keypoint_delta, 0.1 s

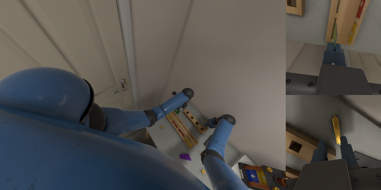R 572 837 239, 4 99 11, 95 0 -32, 29. L 301 746 365, 0 100 0, -87 0 -49, 2. Base. Camera 891, 0 83 56, 100 0 0

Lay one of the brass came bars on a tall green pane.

R510516507 L500500500505500503497500498 B500500500
